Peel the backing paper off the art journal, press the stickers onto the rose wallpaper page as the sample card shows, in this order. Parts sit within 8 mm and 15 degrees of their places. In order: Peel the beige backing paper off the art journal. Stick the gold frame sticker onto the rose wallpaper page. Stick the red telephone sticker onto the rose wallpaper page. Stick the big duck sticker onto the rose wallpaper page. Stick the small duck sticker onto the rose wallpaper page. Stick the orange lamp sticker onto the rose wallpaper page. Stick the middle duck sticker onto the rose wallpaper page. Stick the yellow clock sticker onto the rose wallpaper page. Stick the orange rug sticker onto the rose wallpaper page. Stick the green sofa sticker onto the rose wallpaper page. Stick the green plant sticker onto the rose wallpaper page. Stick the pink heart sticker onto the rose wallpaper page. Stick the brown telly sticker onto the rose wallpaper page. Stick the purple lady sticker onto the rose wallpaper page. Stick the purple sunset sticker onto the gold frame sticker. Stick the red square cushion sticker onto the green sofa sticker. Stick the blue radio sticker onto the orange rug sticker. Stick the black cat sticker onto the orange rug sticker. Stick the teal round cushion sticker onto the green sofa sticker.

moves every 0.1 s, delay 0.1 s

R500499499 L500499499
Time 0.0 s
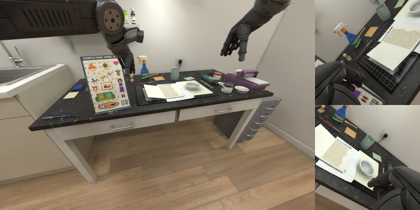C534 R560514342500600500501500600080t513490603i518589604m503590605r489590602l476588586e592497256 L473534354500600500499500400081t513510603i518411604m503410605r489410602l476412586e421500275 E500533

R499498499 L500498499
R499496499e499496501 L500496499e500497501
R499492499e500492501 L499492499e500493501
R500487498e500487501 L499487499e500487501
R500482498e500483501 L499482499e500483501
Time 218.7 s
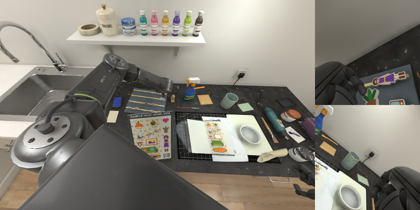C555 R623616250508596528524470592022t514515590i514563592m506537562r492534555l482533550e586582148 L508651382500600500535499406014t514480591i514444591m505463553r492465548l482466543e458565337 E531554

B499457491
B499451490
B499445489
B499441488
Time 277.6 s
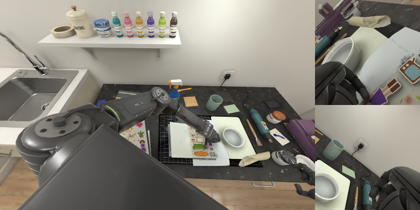C555 R623615251507596529524470592022t514515590i514563592m506537562r492534555l482533550e584582149 L583669298500600501400500503001t515471590i515450591m506463556r492466550l482466546e497587317 E531554

L472462527500491500500t499506501i499494500m500500504r500501502l500500502
L460472539499486500500t499508500i499493500m500500504r500502503l500500503e457485531
L453482547499483500500t499506500r500501503e450489528
L449489550500482500500e447493523
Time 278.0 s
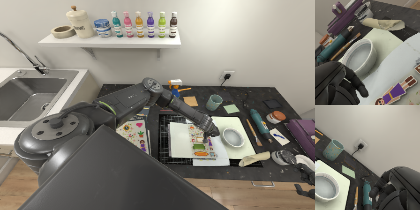C555 R623615251507595529524470592022t514515590i514563592m506537562r492534555l482533550e584582149 L576657305500600501400500495010t514476590i514444591m506463561r492467553l482467548e488581326 E531554

L446493551500481500500l500501501e445495519
L444495549500480500500e444496515
L443496548500479500500
L442497547500479500500
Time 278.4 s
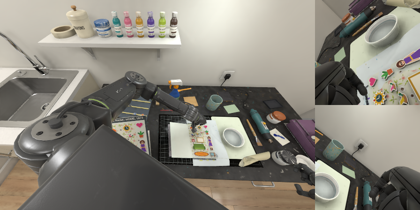C555 R623615251507595529524470592022t514515590i514563592m506537562r492534555l482533550e584582149 L560654321500600500403500475014t514479590i514442591m506463562r492467555l482467550e471580332 E531554

L441497546500479500500
L439498543500478500500e446496500
L437499541500477501500e448493498
L436500538500476501500e449493495
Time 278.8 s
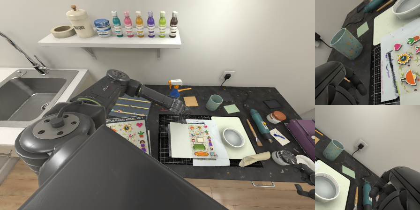C555 R623615251507595529524470592022t514515590i514563592m506537562r492534555l482533550e585582149 L540653337500600500413500450014t514479590i514442591m506463562r492467555l482468550e449578334 E531554

L435500535500476500500e450493492
L434501532500475500500e451494489
L434501528500475500500e454493488
L435503523500475501500e457494486
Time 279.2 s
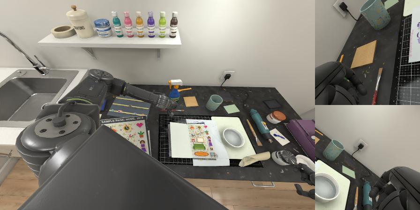C555 R623615251507595529524470592022t514515590i514563592m506537562r492534555l482533550e585582149 L520654348500600500430500429014t514479590i514442591m506463562r492467555l482468550e433576331 E531554

L438503519501476500500e461493486
L444504514501479500500
L453503510501482500500
L465502507500487501500
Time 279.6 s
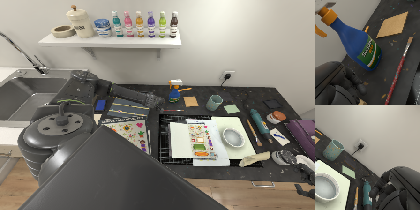C555 R623615251507595529524470592022t514515590i514563592m506537562r492534555l482533550e585582149 L501655355500600500450501414014t514479590i514442591m506463562r492467555l482468550e422574327 E531554

L476502504500491501500
L486501502
L493500501500497500500
hold
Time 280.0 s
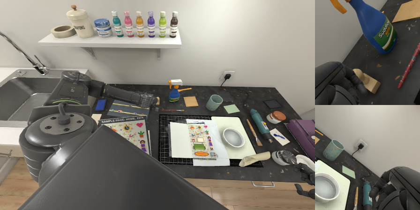C555 R623615251508596529524470592022t514515590i514563592m506537562r492534555l482533550e585582149 L493655356500600500458500409014t514479590i514442591m506463562r492467555l482468550e419573325 E531554

hold
hold
hold
B499504504
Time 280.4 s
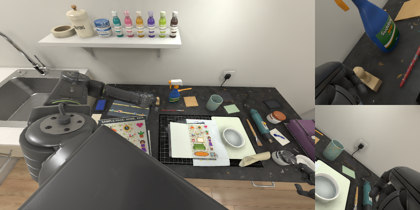C555 R623615251508595529524470592022t514515590i514563592m506537562r492534555l482533550e585582149 L493655357500600500460500409014t514479590i514442591m506463562r492467555l482468550e418573325 E531554

B495515516
B489529533
B483541546
B480548553
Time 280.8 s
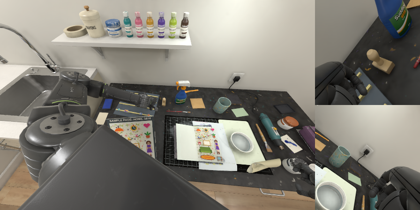C555 R621616251507595529524470592022t514515590i514563592m506537562r492534555l482533550e583582147 L491655357499600500460500409014t514479590i514442591m506463562r492467555l482468550e419573326 E531554

B480549554
L501499498 B483544548
B488533536
B494517520
